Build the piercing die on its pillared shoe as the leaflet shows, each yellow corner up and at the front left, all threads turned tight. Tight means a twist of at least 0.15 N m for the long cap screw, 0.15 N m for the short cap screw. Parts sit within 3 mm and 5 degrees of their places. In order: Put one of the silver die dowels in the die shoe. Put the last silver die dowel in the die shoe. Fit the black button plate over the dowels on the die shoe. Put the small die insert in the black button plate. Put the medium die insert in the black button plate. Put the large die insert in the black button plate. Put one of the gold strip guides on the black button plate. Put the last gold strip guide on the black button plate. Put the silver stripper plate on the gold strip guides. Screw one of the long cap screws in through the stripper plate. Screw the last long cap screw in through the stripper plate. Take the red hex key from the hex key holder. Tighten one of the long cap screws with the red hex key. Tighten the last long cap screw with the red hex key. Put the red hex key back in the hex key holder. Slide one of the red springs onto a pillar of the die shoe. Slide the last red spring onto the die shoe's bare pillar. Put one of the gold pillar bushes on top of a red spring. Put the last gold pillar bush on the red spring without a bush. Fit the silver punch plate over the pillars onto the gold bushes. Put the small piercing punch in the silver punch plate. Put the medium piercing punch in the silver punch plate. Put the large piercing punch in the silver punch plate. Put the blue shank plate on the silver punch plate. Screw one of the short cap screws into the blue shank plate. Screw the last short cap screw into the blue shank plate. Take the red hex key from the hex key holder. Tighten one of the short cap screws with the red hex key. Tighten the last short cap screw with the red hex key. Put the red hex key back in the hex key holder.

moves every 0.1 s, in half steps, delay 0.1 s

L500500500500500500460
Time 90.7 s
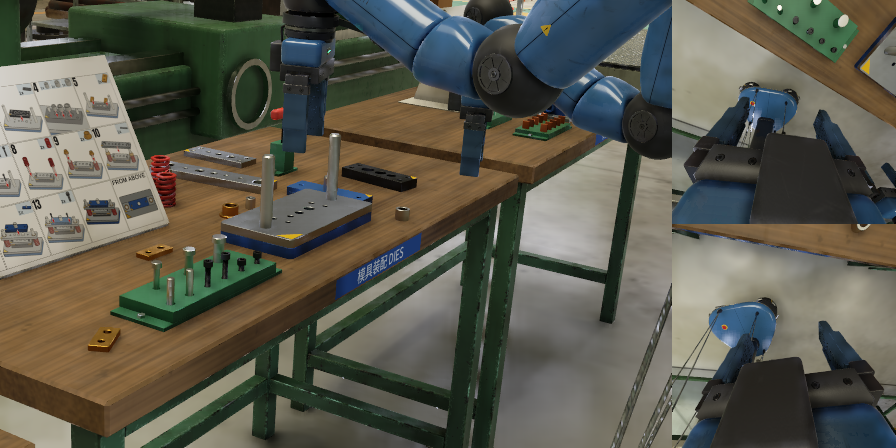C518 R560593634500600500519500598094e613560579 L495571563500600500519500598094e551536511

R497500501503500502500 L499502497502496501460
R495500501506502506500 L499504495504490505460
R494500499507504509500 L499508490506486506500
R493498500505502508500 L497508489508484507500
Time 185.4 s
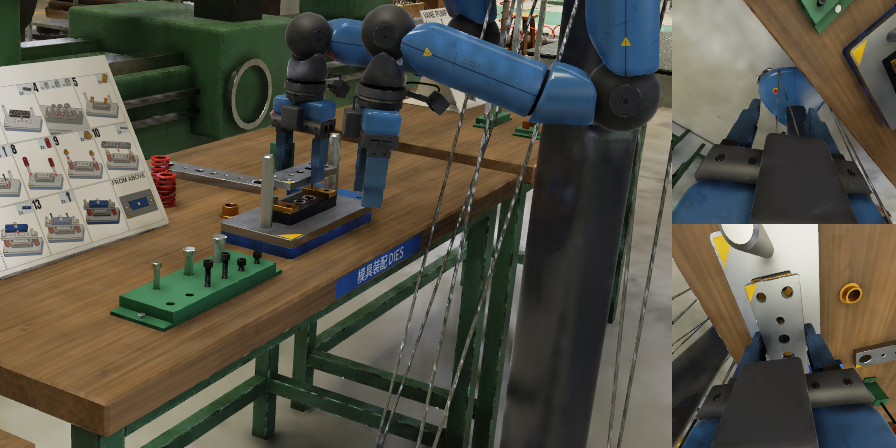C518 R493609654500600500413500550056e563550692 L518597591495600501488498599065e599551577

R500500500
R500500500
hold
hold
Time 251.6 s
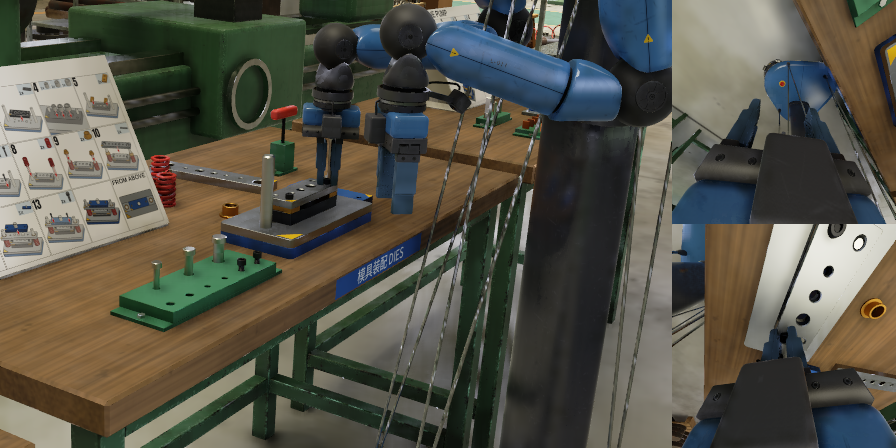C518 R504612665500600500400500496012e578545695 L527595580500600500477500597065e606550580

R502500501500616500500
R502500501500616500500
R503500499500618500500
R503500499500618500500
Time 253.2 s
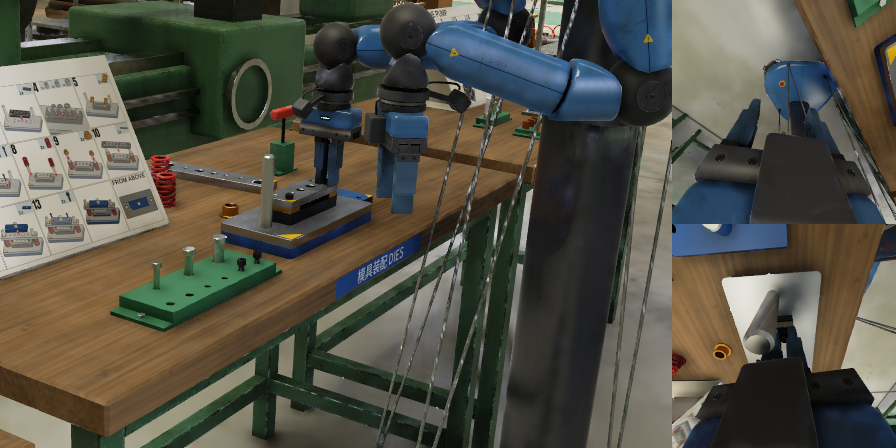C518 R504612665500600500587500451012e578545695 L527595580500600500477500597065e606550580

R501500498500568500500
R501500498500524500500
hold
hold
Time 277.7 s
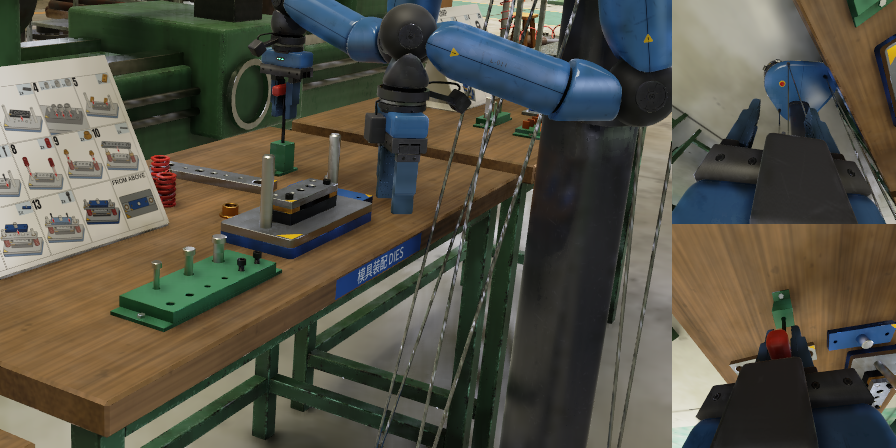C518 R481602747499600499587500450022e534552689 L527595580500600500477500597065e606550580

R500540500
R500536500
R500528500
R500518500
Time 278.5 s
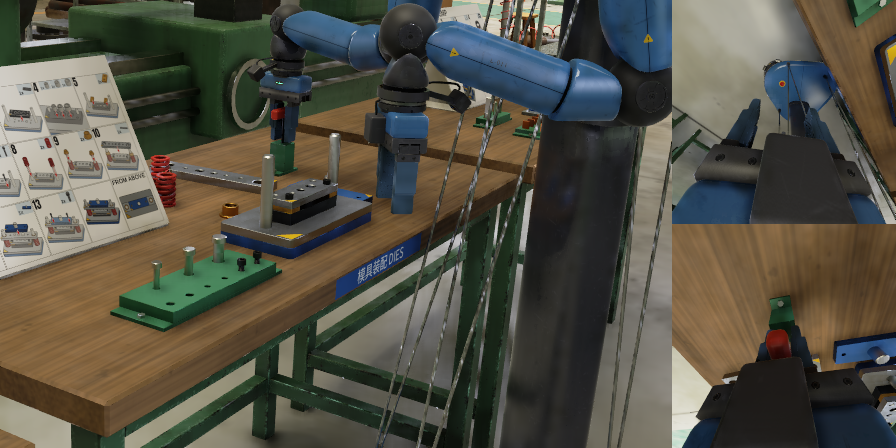C518 R481614747500600499587500450022e535552688 L527595580500600500477500597065e606550580

hold
hold
hold
hold
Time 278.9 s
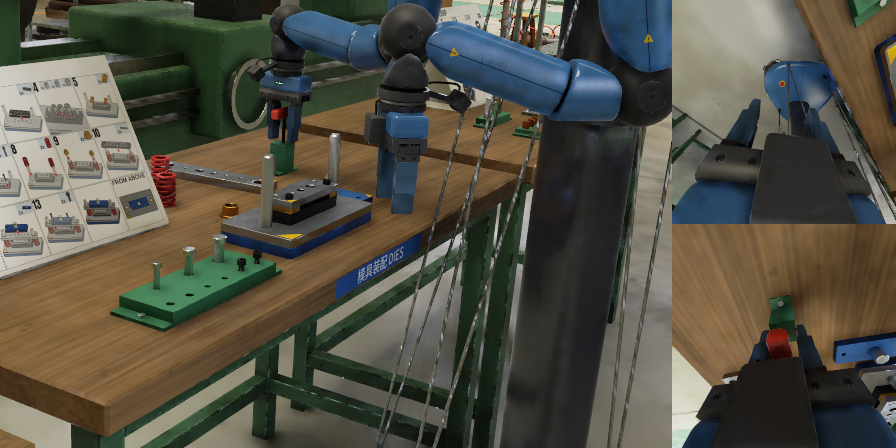C518 R481614747499600499587500451036e535552688 L527595580500600500477500597065e606550580

hold
R500484500
R500466500
R500454500
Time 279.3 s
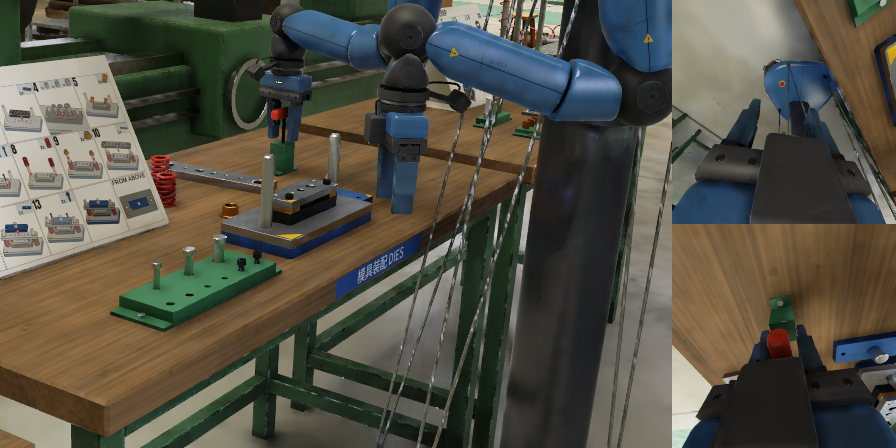C518 R481612747499600499587500451036e535552688 L527595580500600500477500597065e606550580

R499446497
R493430491498498499500
R483418481498496496500
R466428466499490497500
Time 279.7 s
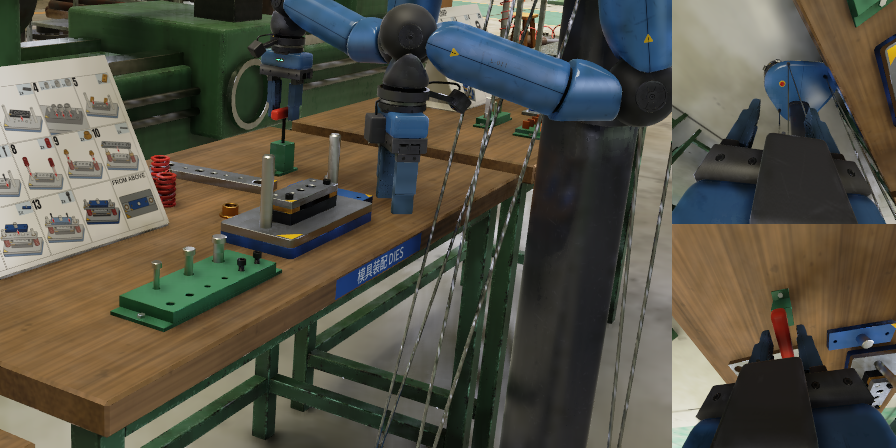C518 R480600746500600499587500451036e534552689 L527595580500600500477500597065e606550580

R451450453502484501515
R433478444502478501500
R418502438502474501500
R409520437501472503500
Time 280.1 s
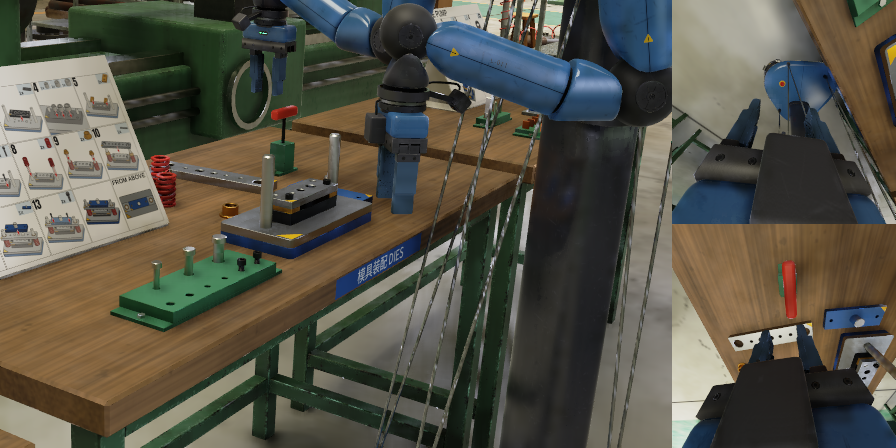C518 R470589737500600500592500461036e530552690 L527595580500600500477500597065e606550580

R404528439499472502500
R404532439499472502500
R404532439499472502500
R407536438500472500500
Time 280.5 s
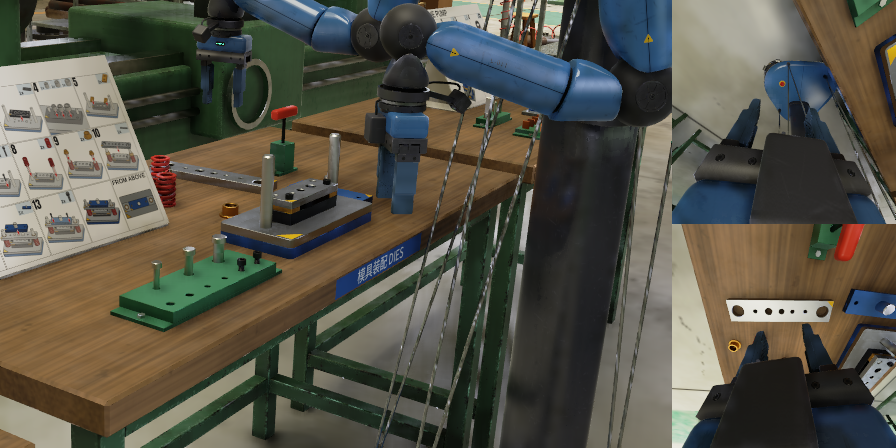C518 R449594723500600500598500482051e521550690 L527595580500600500477500597065e606550580

R412540441500472500500
R424546451499476502500
R442552464499482502500
R465550477499490502500
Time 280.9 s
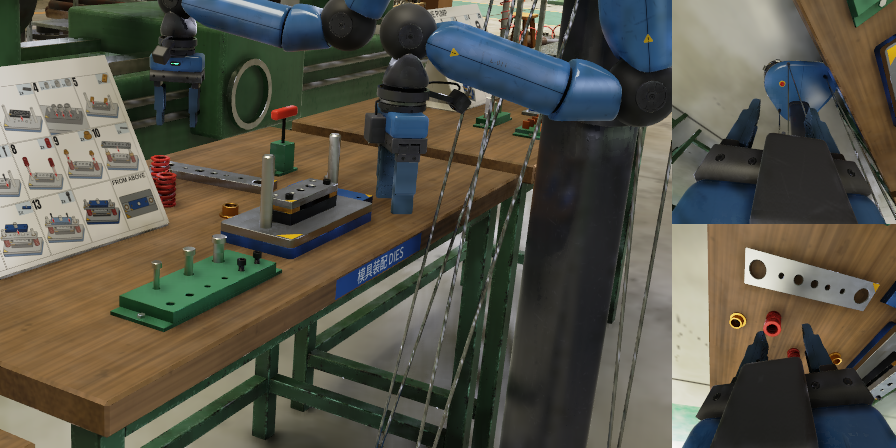C518 R430603710500600501600500502051e508546690 L527595580500600500477500597065e606550580

R481542489499496502500
R493528496
R498516499
hold
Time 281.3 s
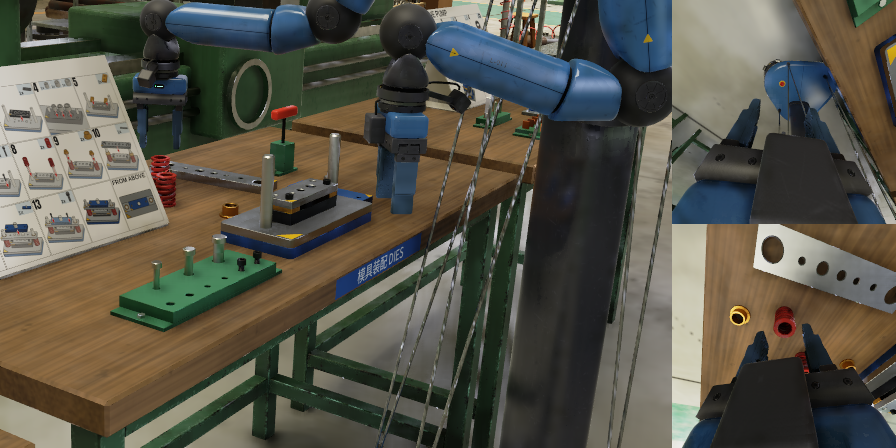C518 R425612707500600500600500507051e503543689 L527595580500600500477500597065e606550580

R500500500500500500500
hold
hold
R502512501
R503524502
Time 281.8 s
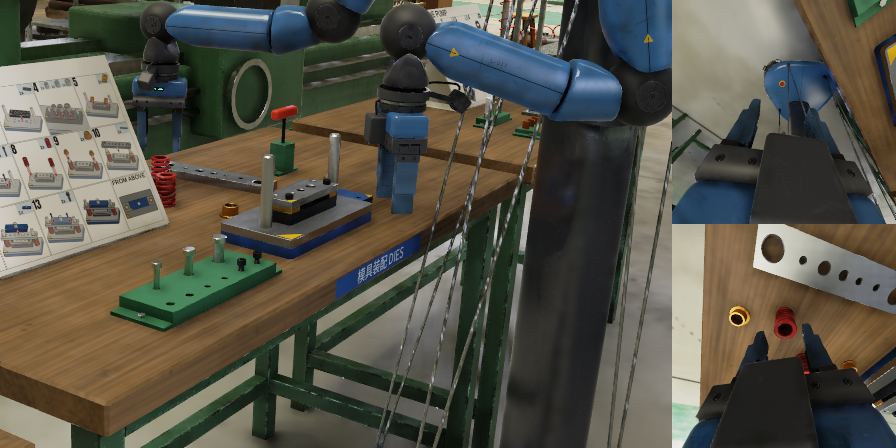C518 R425613707500600500600500507051e502543689 L527595580500600500477500597065e606550580

R503528502
R502526501
R500522500
R500516500
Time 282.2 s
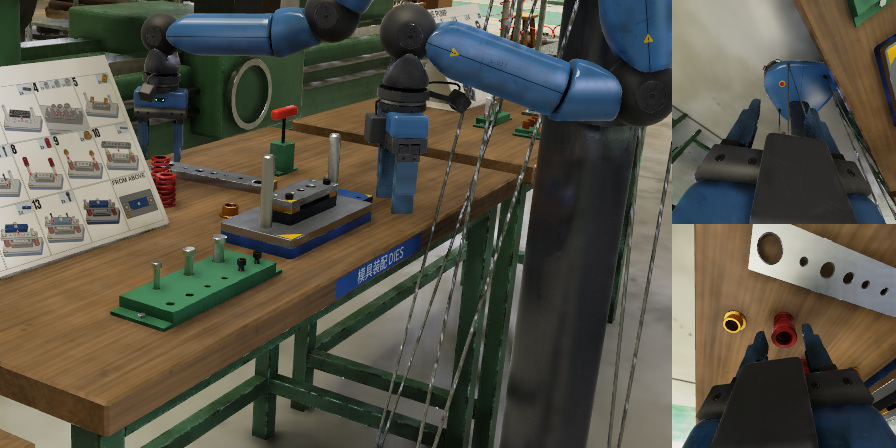C518 R426619707500600500600500507051e502543690 L527595580500600500477500597065e606550580

hold
R500502500
R500500500500500500460
R500500500500500500460
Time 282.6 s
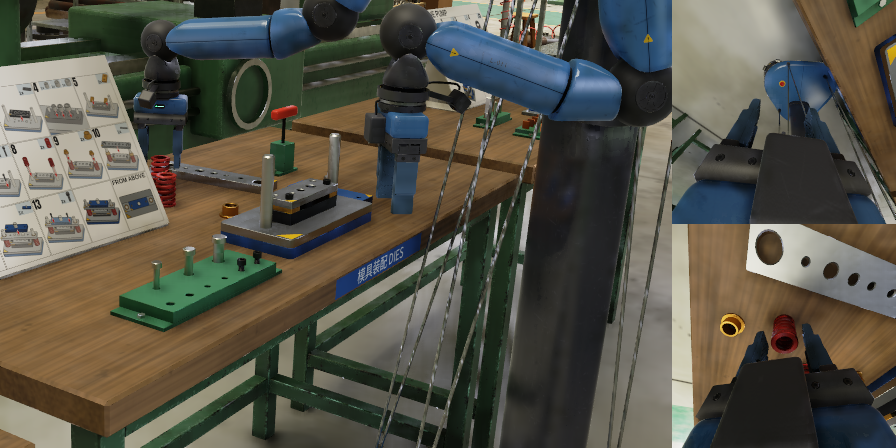C518 R426621707500600500600500507051e501543690 L527595580500600500477500597065e606550580

R500500500500500500460
R500500500500500500460
R500498500500500500464
hold
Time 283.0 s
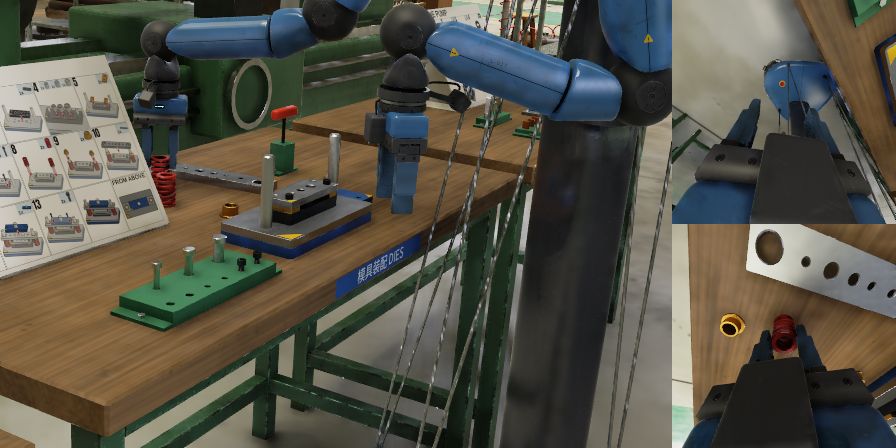C518 R426621707500600500600500507035e501543690 L527595580500600500477500597065e606550580

hold
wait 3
R501488498 L507500500499504502500
R501472498 L516502500501506503500
R506452490500498500500 L521504501501506503500
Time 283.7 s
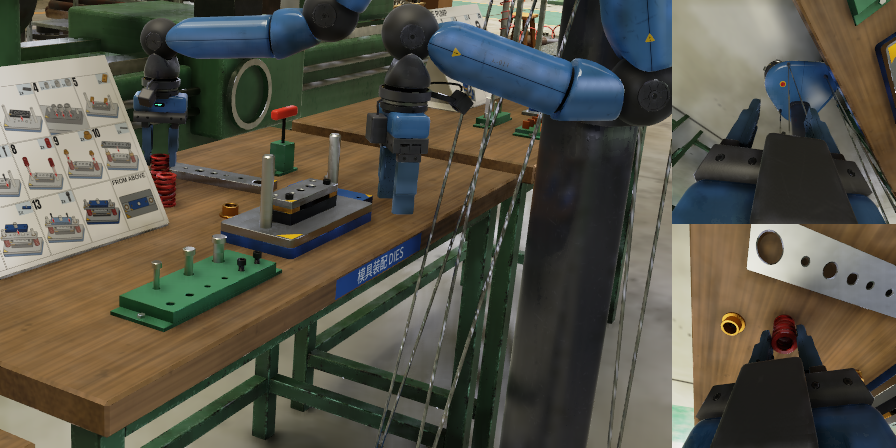C518 R425619707500600500600500507035e501543690 L528595580499600500479500598065e606550580

R511434477500494500500 L520502498500506504500
R518434453500484500500 L515502497
R526442432500476500500 L508502498500502500500
R533452413502470501500 L503500499500502500500
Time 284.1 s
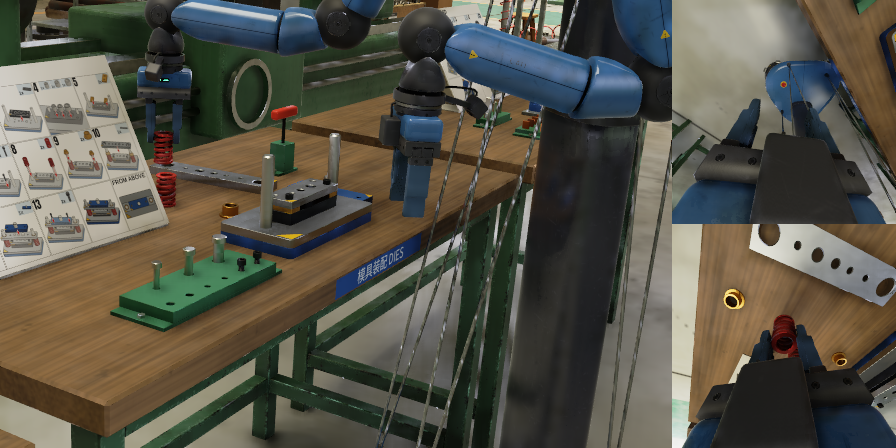C518 R428608702500600500599500513035e507546687 L531596580497600500482499598065e612548580

R536460400500466500500 L500500500
R540468393500462500500
R541472392500462500500
R542476390500464500500
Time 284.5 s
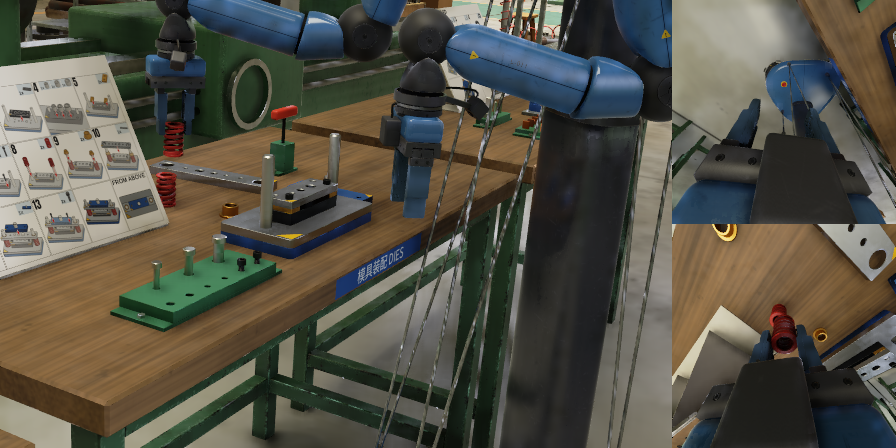C518 R436598681499600501593501537035e516549680 L531596579497600500483499599065e612548580

R541476387498464499500
R539478386498464499500
R539478386497464501500
R539478386497462501500
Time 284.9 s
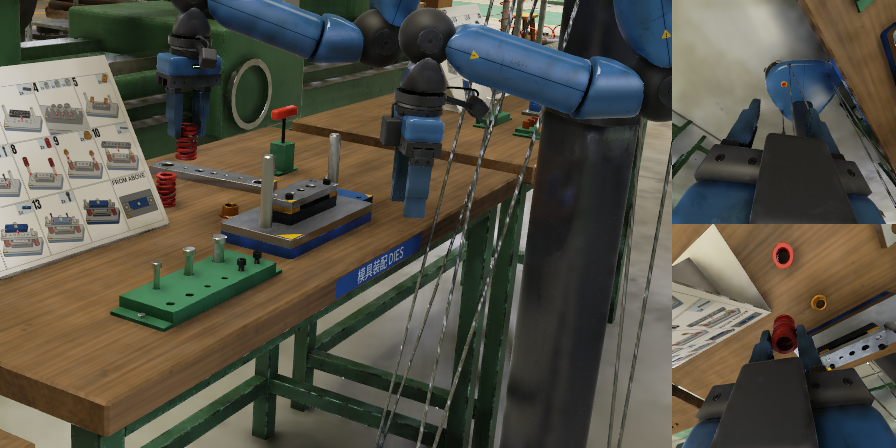C518 R446593653498600501577501564035e522551675 L531596580497600500483499599065e612548580

R539478386497462501500
R539476386500464500500
R541476387500464500500
R539478386497464501500
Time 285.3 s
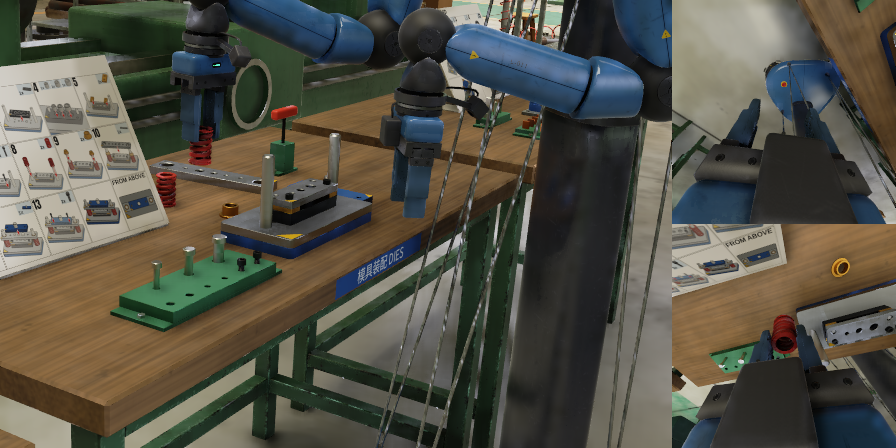C518 R454588631497600500559502580035e522550669 L531596580497600500483499599065e612548580

R538478388497464501500
R536480396498466499500
R533484408498470499500
R524488428497476501500
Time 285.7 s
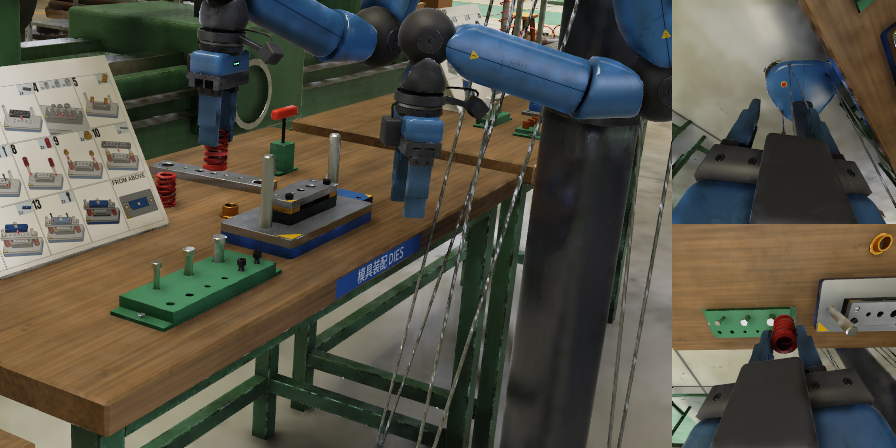C518 R463584605498600498533502594035e520548660 L531596579497600500483499599065e612548580

R517492447497484501500
R511496469498490499500
R506498485
R501498494500498500500
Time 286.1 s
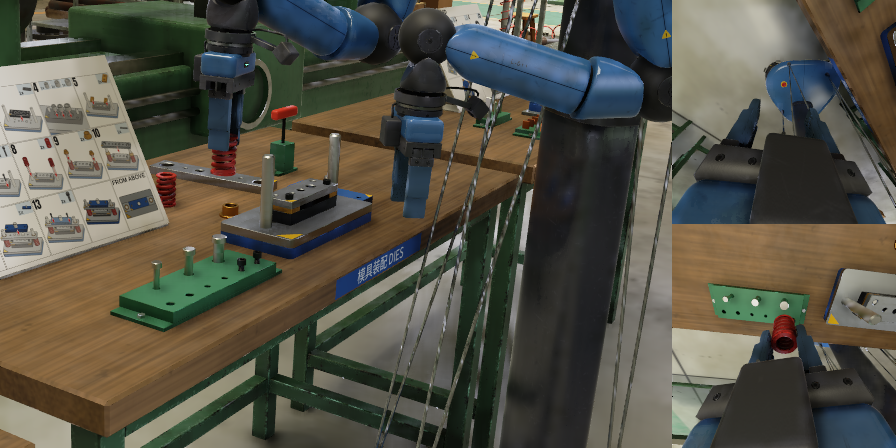C518 R466582595498600497523503597035e519546654 L531596579497600500483499599065e612548580

hold
R500498500
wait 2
B496495491
B489487475
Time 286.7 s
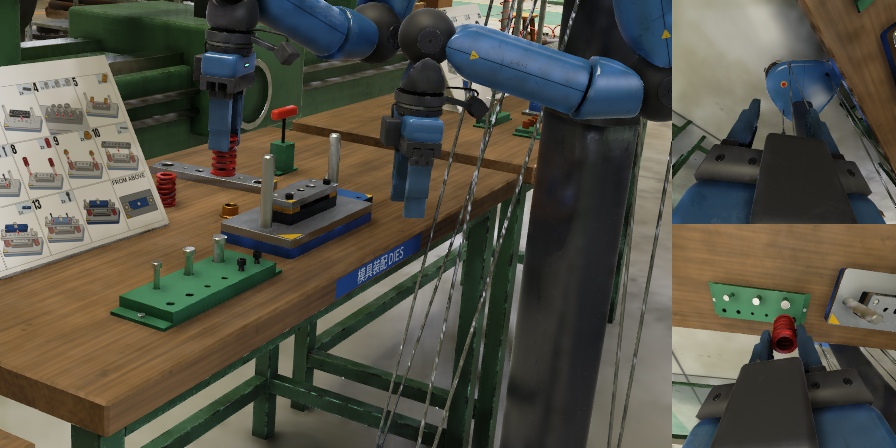C518 R466582595498600497522503597035e519546654 L531596579497600500483499599065e612548580

B482479459
B477474447
B473469439
B471468436
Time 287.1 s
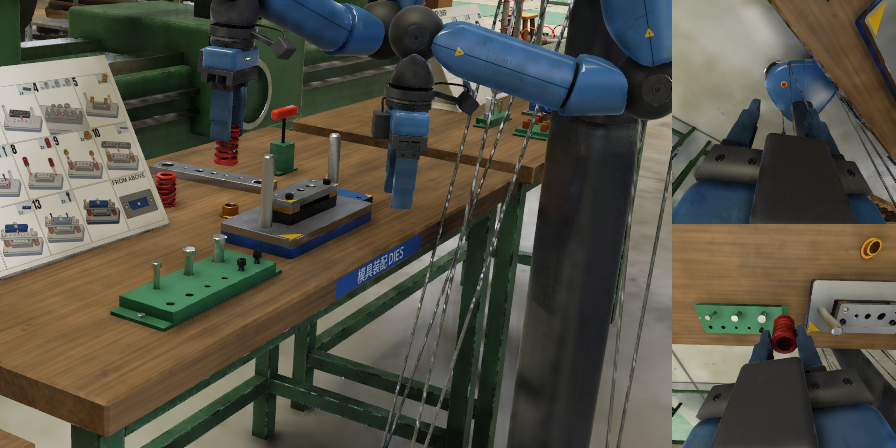C518 R466583617497600498533503594035e525546671 L528596595497600501494499600065e609548587

B472469438
B476473445
B482479457
B489487473
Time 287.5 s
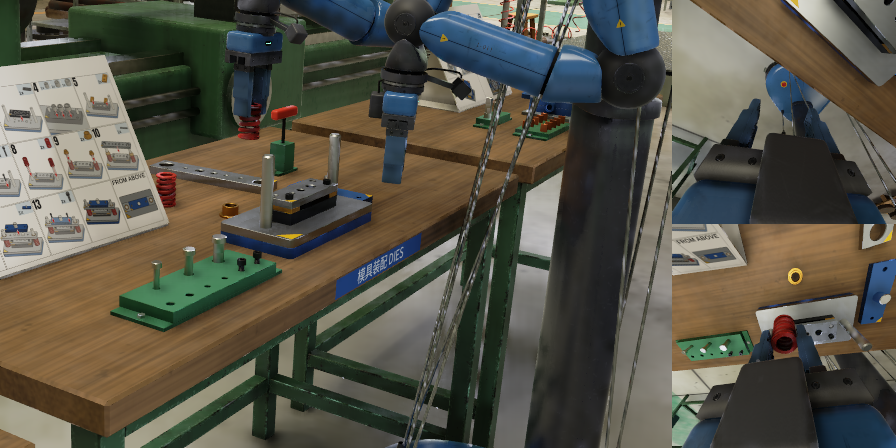C518 R472582657497600497550504586035e539546698 L529596624497600500513500599065e606548599

B496495489
hold
hold
hold
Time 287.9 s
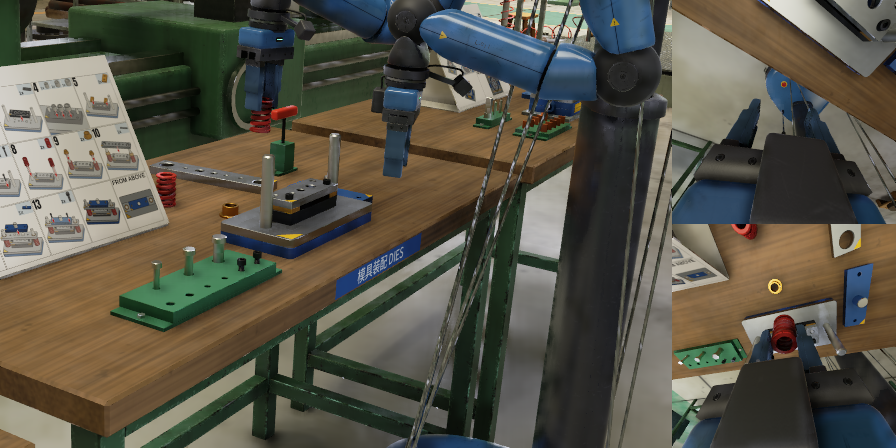C518 R474582666497600498554504584035e543546704 L530596630497600501518500598065e606548602

hold
hold
R507488488500494500500
R508478463500488500500
